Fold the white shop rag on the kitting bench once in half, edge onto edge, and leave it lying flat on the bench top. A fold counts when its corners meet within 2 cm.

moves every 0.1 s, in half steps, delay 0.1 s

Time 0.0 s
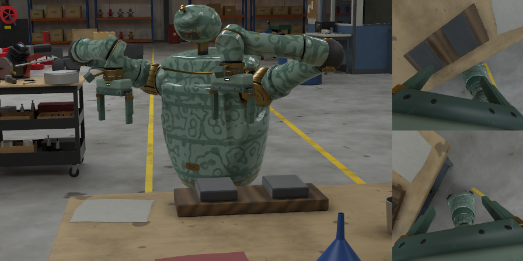C511 R437587737500600500423500564110e403535801 L524578688500600500423500564110e594535706

hold
R500504500 L500504500
R500518500e499508498 L500518500e499526492
R499536498e495520498 L499534498e497550486
R497550499502500499500e491534495 L499550498502500499500e498564484
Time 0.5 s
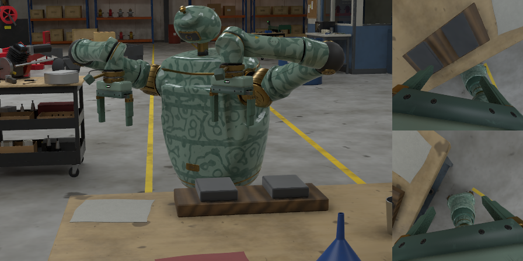C511 R437591737500600500423500564110e403537801 L524582688500600500423500564110e593540705

R497550499e489538494 L497552499e498562486
R500544500e489536494 L498544501e497558488
R501542502e489538494 L501540502e497558488
R501544502e486540493 L501544502e499562487
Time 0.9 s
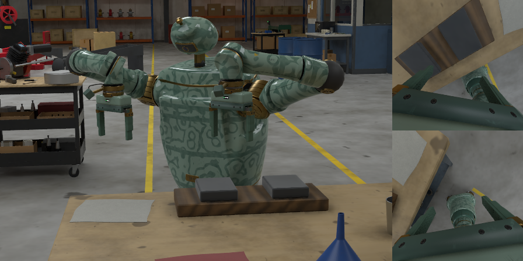C511 R437601737500600501423499564110e400545799 L523592688500600501423500564110e593553702

R501540502e487538494 L500542500e499558487
R503534501e489532494 L501534502e498552490
R503534501e489534494 L503534503e496554489
R501532502e489534494 L503532503e497556488
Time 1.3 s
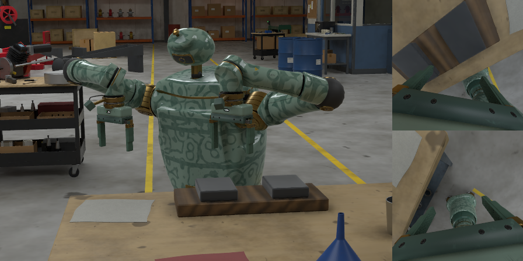C511 R437610737500600501423500564110e398553797 L524600688500600501423500564110e593565700

R501518504498500501500e491522499 L501518502498500501500e500538494
R502502506 L501502504
hold
hold
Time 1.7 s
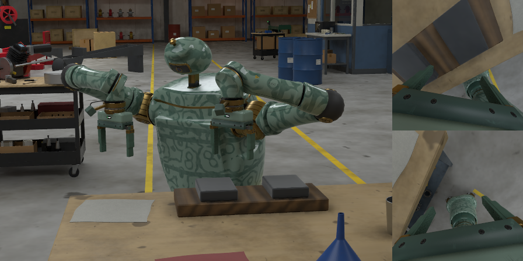C511 R437611738500600500423500564110e397555798 L524602688499600499423500564110e593570699

hold
hold
R501502482491492504495 L473504487494492502495
R505502464483486507489 L445508470491484504489e459484478
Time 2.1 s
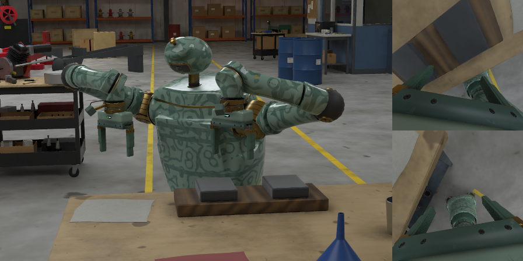C511 R437612736499600498422501562105e397556797 L522603688499600498422500562105e592569698

R506504450480482508500 L423510458489480504500e438480469
R505506444478482509493 L411512452487480505493
R507506441476482510500 L407512451485480506500
R507506441475482508494 L405514452485480506494
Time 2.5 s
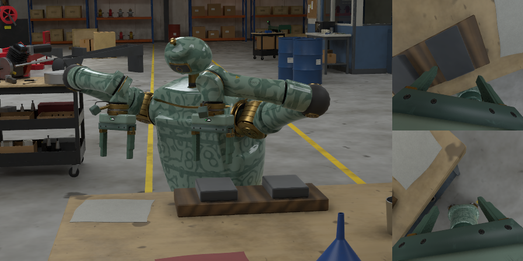C511 R438613725494598482414504551092e399557793 L505605678497599490414503551092e577564692

R508506441477480507500 L404516450485482506500
R508506441478480509493 L404516448485482506493
R507506441478482509500 L406516448486480508500
R507506443478482509494 L407516451486480508494
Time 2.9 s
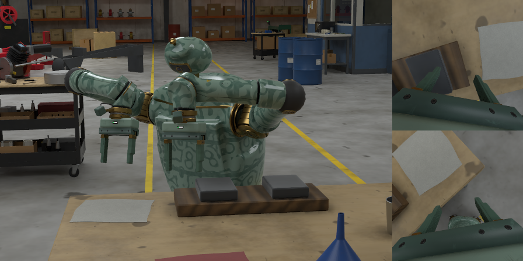C511 R440614712492594466408506538079e401559789 L485609668496598481408504538079e559561688

R507508441475482508500 L407518451485480506500
R508508441475482508495 L407520451485482506495
R507510443478482509500 L408522449485482506500
R509508442478482509500 L408522449485480506500
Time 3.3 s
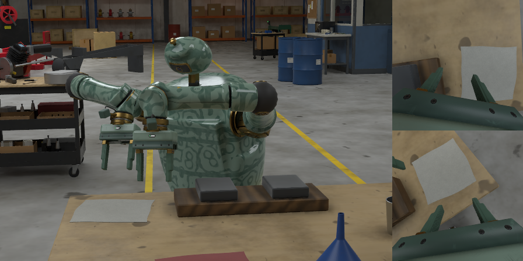C511 R442616700492586450403505524068e403563785 L465613657496596471403504525068e539563687

R509508442476482510500 L409522451485480506500
R508510445475482508500 L410524452485482506500
R508508451477482507500 L421522459485482506500
R507506458480482508500 L436518465485482506500
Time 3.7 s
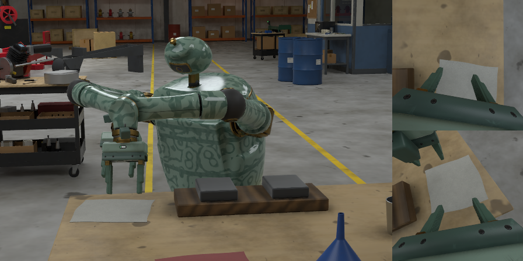C511 R443618688495577436401502510068e404569782 L447618648498593462401502510068e517569691

R504502477485488506500 L464508480489488504500
R501500493 L486502493
hold
hold
